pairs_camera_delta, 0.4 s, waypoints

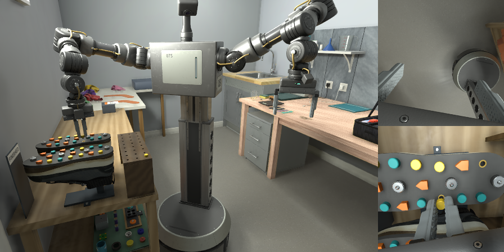R -443 33 947, 1 94 34, 86 -18 47, 13. L 376 -50 825, 1 94 34, -95 -10 31, 110. Base. Camera 569, -1 -94 -34

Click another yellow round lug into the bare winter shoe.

R: position x=+0 y=+16 z=+5 rotation rx=-0.1 ry=+0.0 rz=+0.0 grip=-13 | L: position x=+0 y=+0 z=+0 | base forward=+0 left=+0 turn_left=+0.0
